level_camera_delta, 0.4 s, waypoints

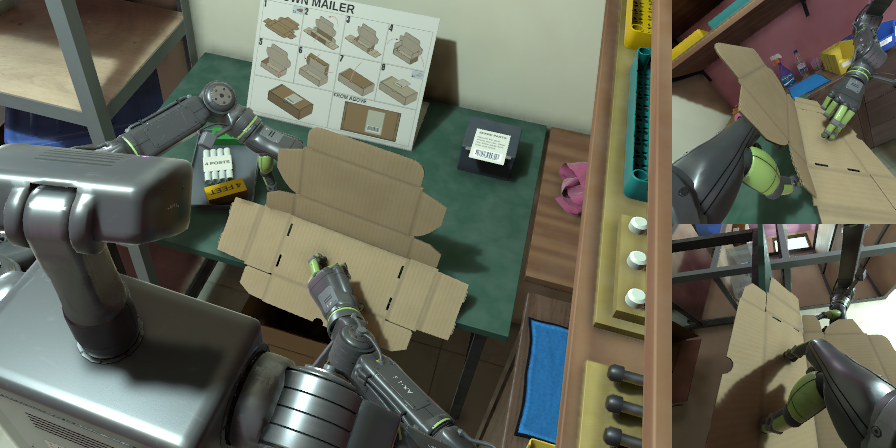R 27 1036 764, 32 62 71, -69 -36 63, 96, tips 15 -10 123, 22 103 125, 5 104 125, -10 40 66, -22 39 60. L -66 929 909, 25 94 -24, -93 30 23, 50, tips 15 -14 125, 24 -79 125, 6 -79 125, -10 -40 66, -21 -39 60. Base. Camera 1889, 1 75 66, 100 -2 0

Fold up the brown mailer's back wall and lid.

R501507506493514479496t503505501i502500500m502498500r500499500l500500500 L502527511512504499499t500500500i500500500m500500500r500500500l501500500 B500500500
